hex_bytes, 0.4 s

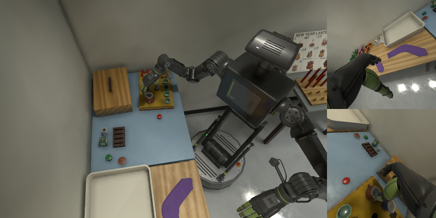R -80 1055 822, 0 100 -1, -88 -1 -48, 62, tips 15 8 124, 23 85 126, 6 85 125, -10 41 66, -21 39 60. L 349 893 134, 1 100 0, 91 -1 41, 96, tips 15 12 123, 21 -106 124, 4 -106 125, -13 -107 122, -28 -104 102. Base. Camera 1236, 0 84 54, 100 0 0

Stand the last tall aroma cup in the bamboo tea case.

8068017FF8008008005A48008008008008008008008008008008008008008008007FC8018028008008000008008008008008008008008008008008008008008008007FF819A79
